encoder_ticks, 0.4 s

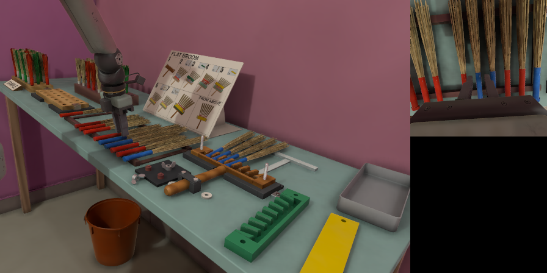R joints -43 34 9 111 -16 27 27, 375 393 48, 13 10 -99, 61 -79 0, 25. Torso joints 534. Camera 513 -521 373, 13 93 -34, 99 -11 8
1559,2433,2153,3315,1861,2351,2354,25,534

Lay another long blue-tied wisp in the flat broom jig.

1550,2461,2142,3312,1853,2325,2361,25,534
